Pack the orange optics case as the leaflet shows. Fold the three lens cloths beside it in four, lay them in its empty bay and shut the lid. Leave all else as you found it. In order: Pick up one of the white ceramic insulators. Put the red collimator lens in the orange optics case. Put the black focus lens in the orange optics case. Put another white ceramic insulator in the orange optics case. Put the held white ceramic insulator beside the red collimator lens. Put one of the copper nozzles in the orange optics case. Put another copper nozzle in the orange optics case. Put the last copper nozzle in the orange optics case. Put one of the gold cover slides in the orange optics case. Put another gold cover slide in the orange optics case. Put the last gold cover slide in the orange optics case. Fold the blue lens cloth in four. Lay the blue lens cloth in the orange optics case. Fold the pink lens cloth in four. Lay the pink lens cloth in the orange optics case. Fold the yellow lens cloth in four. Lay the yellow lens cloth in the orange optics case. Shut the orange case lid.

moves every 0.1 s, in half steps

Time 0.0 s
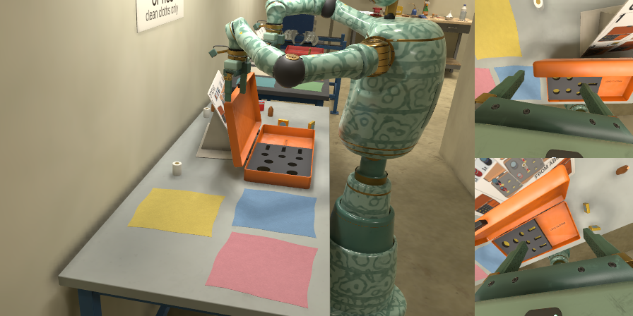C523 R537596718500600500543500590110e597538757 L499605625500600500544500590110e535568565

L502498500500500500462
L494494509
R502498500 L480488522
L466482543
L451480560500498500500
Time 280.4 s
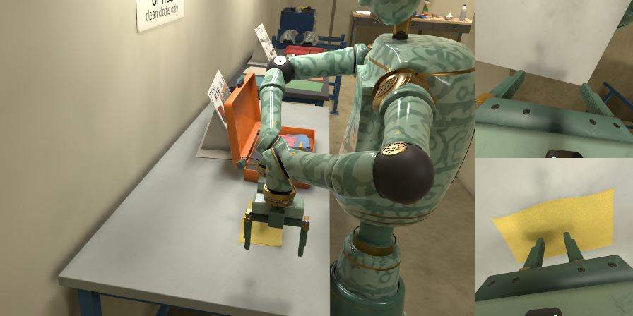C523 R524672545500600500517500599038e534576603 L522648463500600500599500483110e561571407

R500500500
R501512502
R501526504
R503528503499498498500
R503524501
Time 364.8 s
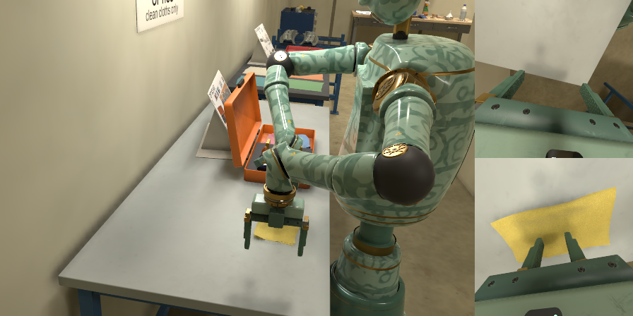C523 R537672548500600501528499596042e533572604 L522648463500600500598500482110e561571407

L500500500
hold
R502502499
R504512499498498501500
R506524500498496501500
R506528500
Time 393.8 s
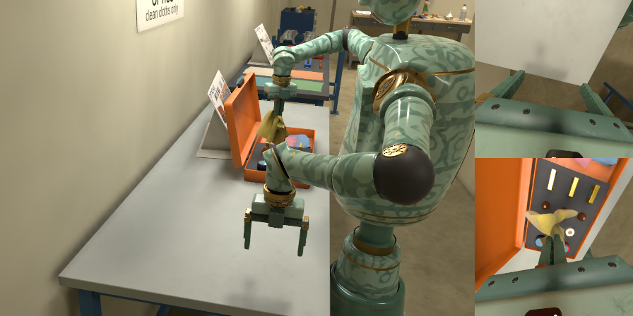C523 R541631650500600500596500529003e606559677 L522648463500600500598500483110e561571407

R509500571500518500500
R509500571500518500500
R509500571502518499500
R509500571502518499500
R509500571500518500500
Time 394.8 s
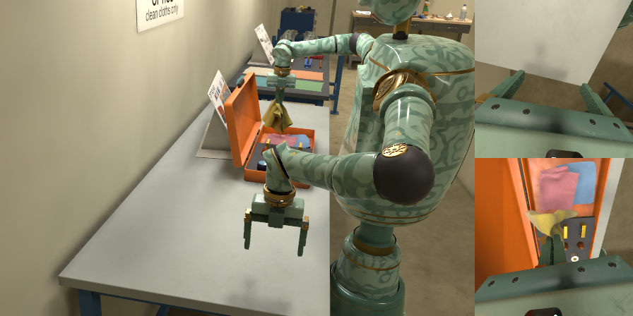C523 R546632689500600500600500495003e615563677 L522648463500600500598500483110e561571407

R504508563500514500500
R501512555501512502500
R496516546503510501500
R494520541502508499500
R493522539500506500500
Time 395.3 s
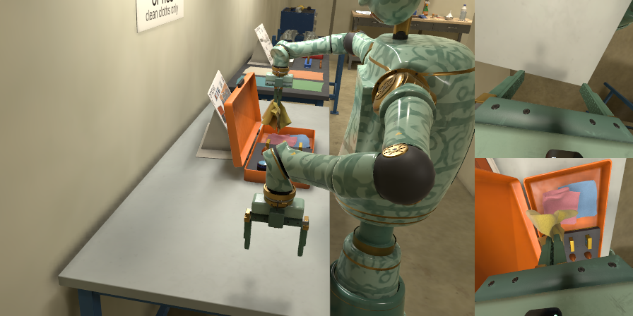C523 R546635702500600500599500485003e610563677 L522648463500600500598500483110e561571407

R494522536501506502500
R495518527
R496512518502504499500
R497506510
hold
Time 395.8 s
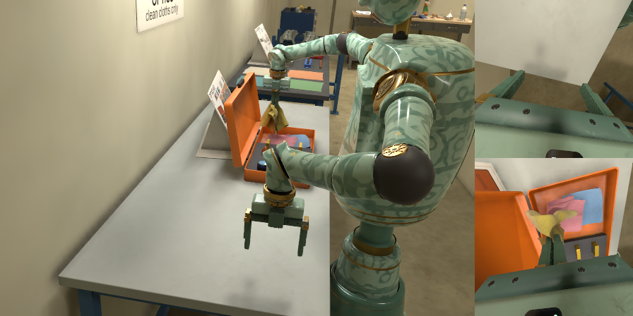C523 R544640710501600500598500481003e604563677 L522648463500600500598500483110e561571407

R501500502501500502500
hold
R502498499
hold
hold
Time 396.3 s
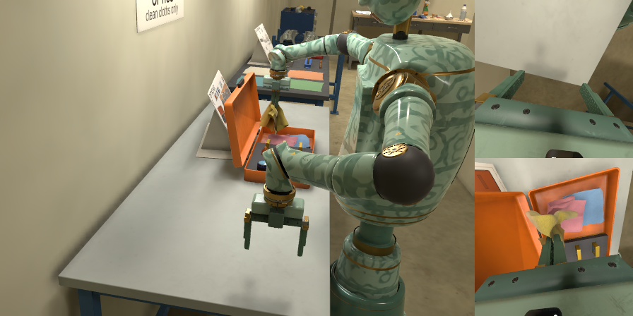C523 R544640710500600501598500481003e605563677 L522648463500600500598500483110e561571407

hold
hold
hold
hold
hold
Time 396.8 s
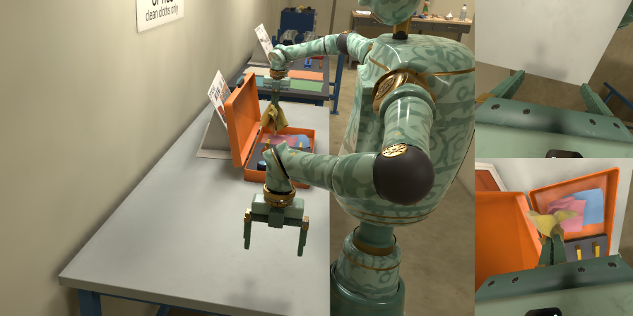C523 R544640710500600501598500481003e605563677 L522648463500600500598500483110e561571407

R490512502
R481526505497500499500
R479536506
R480538503
R490534502
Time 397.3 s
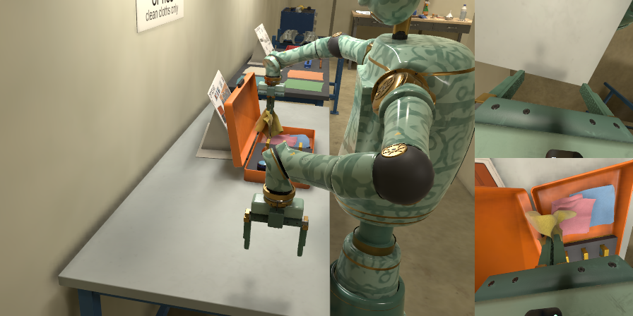C523 R540648711501600499598499481003e596565676 L522648463500600500598500483110e561571407

R502528499
R516522496
R532516495
R544512492
R550512490
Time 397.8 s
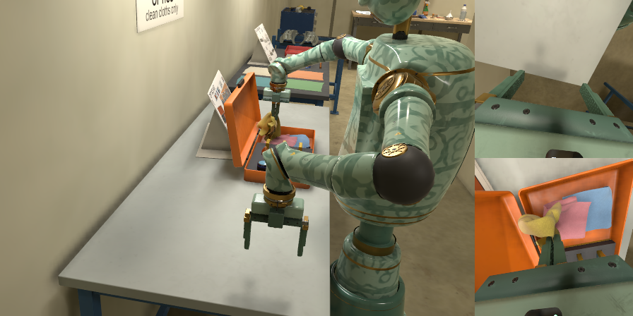C523 R547654710500600500598500481003e601567676 L522648463500600500598500483110e561571407

R553516489
R556520490
R558526489
R558528489
R555530488
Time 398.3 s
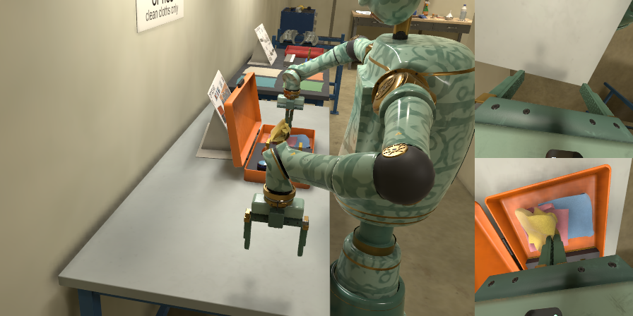C523 R562660707500600500598500481003e614567677 L522648463500600500598500483110e561571407

R553532489
R552534490
R548534491
R544530492
R540526492
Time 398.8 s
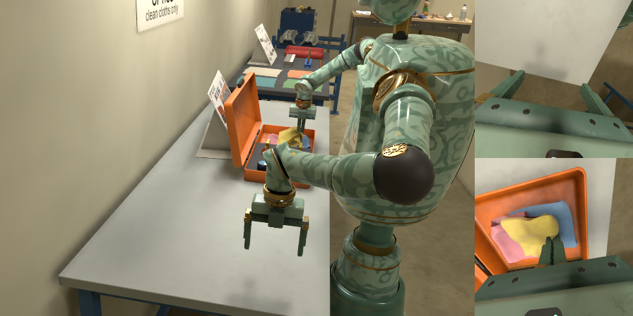C523 R575669704500600500598500481003e622568676 L522648463500600500598500483110e561571407

R533522492
R526516495
R518510498
R510506498
hold
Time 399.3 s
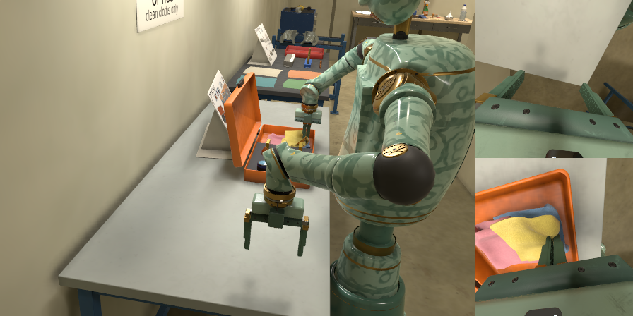C523 R580672703500600500598500481003e624568676 L522648463500600500598500483110e561571407

hold
hold
R500500500500498500517
hold
R506498500
R512492498
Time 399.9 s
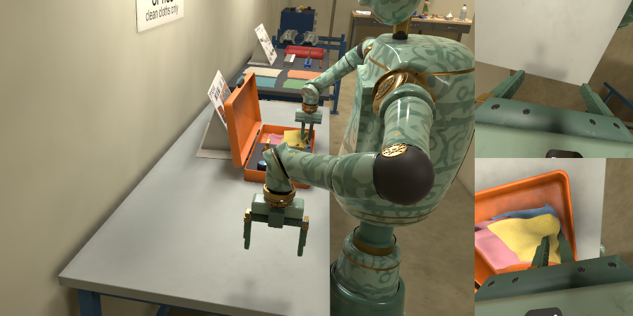C523 R581672703500600500598500482020e625568676 L522648463500600500598500483110e561571407

R512478498
R508462499
R502448499
R495436498
R483430495
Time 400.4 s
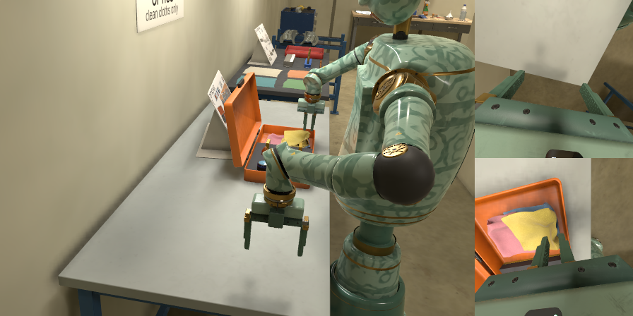C523 R582659703500600500598500482020e633565674 L522648463500600500598500483110e561571407

R478432493
R483456495
R493484498500500500500
hold
hold
hold
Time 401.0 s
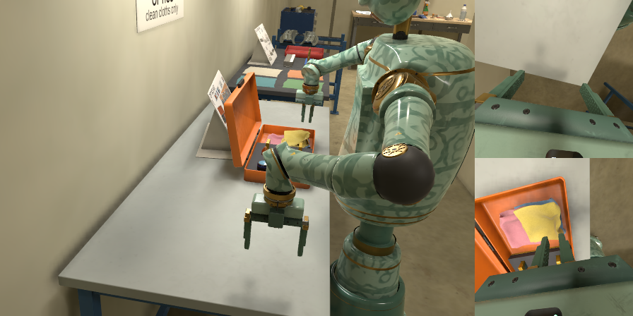C523 R579652702500600500598500482020e636564673 L522648463500600500598500483110e561571407

hold
R499502498
hold
hold
hold
R492516531500502500538
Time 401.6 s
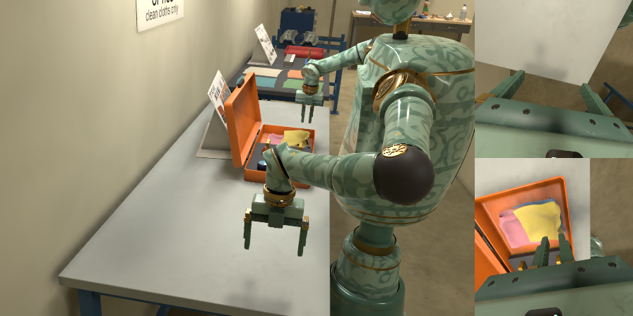C523 R578652703500600500598500481020e635564673 L522648463500600500598500483110e561571407

R485536559
R484552561
R486558550
R494556530
R500552513
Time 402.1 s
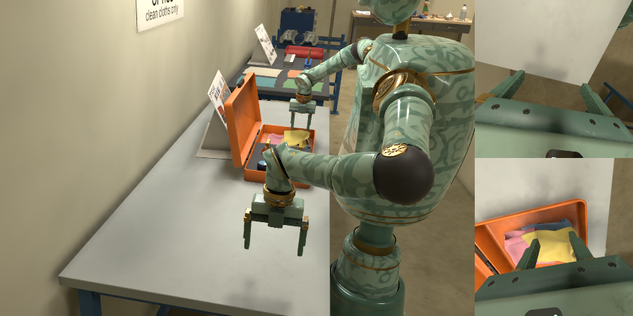C523 R576667715500600499598499481058e619568676 L522648463500600500598500483110e561571407

R501548504
R500542500
R500532500
R500522500
R500512500
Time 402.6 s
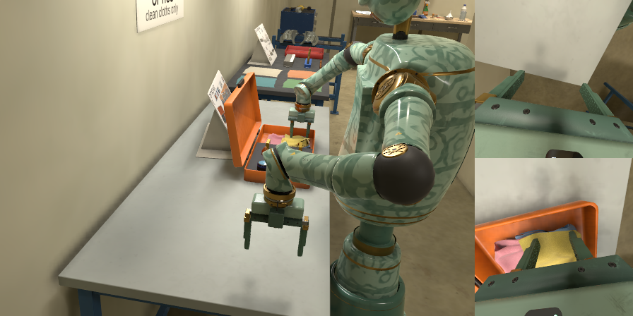C523 R576675715500600500598500481057e612572676 L522648463500600500598500483110e561571407

R500502500
R500488500
R500476500
R501460496
R500448487
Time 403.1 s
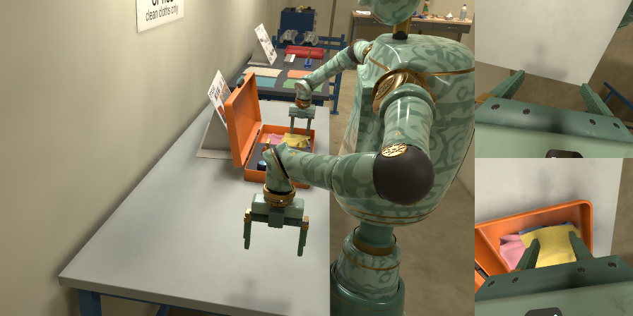C523 R575669715500600500598500481058e616570676 L522648463500600500598500483110e561571407

R498448465
R493454447
R494472462
R496490484
hold
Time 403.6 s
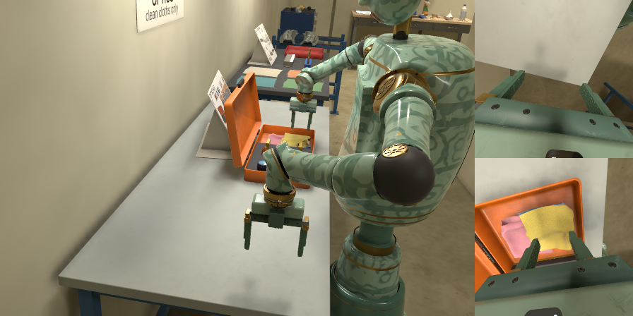C523 R574661707500600500598500481058e625566676 L522648463500600500598500483110e561571407

R500502500
R501502496
R492508471
R483516449
R483530455
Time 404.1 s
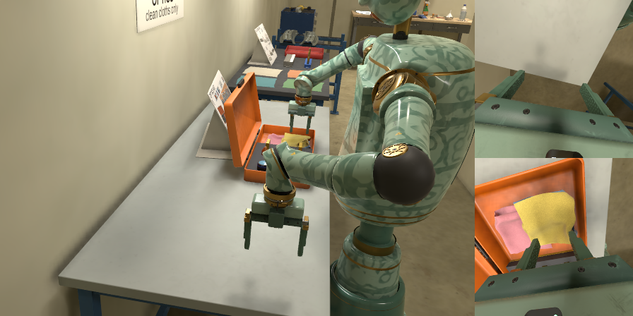C523 R572664701500600500598500481058e625566676 L522648463500600500598500483110e561571407

R490540474
R497544491
R501542497
R502534499
R500524500
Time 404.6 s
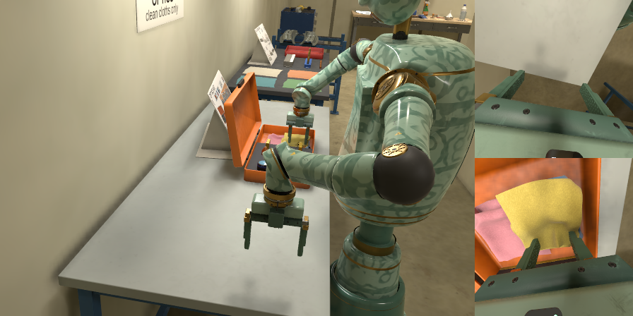C523 R571675698500600500598500481058e618570676 L522648463500600500598500483110e561571407

R500512500
hold
R502490499
R500474500
R500454500
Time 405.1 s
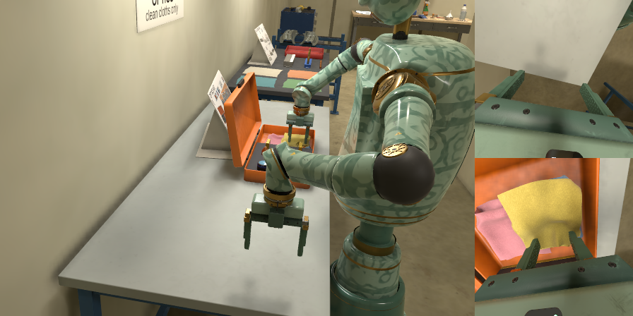C523 R571674698500600500598500481058e619569676 L522648463500600500598500483110e561571407

R500436500
R499424498
R497422497
R497450497
R499482498
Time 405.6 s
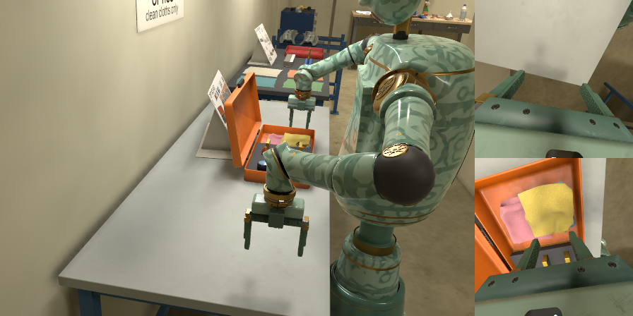C523 R571656697500600500598500481058e628565675 L522648463500600500598500483110e561571407

hold
hold
R494482496499500498470
R486460490
R476438486499500498500
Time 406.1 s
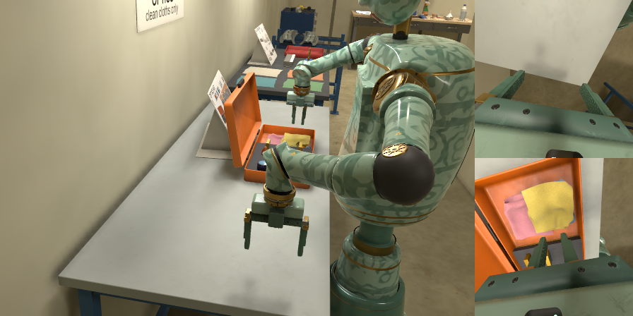C523 R568650696501600500598499481028e629564675 L522648463500600500598500483110e561571407

R470422481499500496500
R467416480
R465416481499500496500
R463416480499500496500
R461416480498500494500
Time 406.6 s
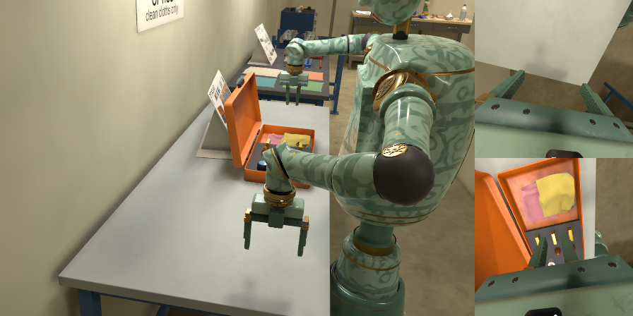C523 R560630691503600499598497481028e627563675 L522648463500600500598500483110e561571407

R455420480500500494500
R446426481500500494500
R442434481498500494500
R436440483497500492500e423494505
R432444484499500492500e415488501
